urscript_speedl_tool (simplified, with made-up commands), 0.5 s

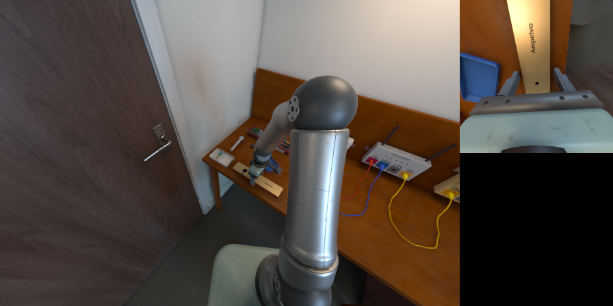R 136 671 431, 0 100 0, -62 0 -79, 72. Camera 1459, 0 75 66, 100 0 0

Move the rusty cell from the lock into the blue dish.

speedl(in_tool([0.002, -0.082, -0.116, 0.00, 0.00, 0.00]), a=5)
rq_move(182)
